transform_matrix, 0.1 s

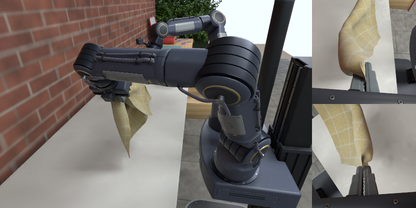R 441 -102 1141, 25 41 -88, 85 -53 -1, 2. L 460 144 1162, 0 -66 -75, -100 0 0, 2. Base. Camera 214 729 1457, 19 -87 -46, -98 -19 -3
right matrix: 0.471 0.847 0.247 0.441 0.739 -0.531 0.414 -0.102 0.482 -0.012 -0.876 1.141; gripper: 0.002
left matrix: -0.005 -1.000 -0.002 0.460 -0.748 0.005 -0.664 0.144 0.664 -0.002 -0.748 1.162; gripper: 0.002
base: 0.000 0.000 0.000

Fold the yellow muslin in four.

right matrix: 0.358 0.910 0.211 0.444 0.779 -0.415 0.470 -0.105 0.515 -0.004 -0.857 1.120; gripper: 0.003
left matrix: -0.004 -1.000 -0.003 0.456 -0.787 0.005 -0.617 0.144 0.617 0.000 -0.787 1.192; gripper: 0.003
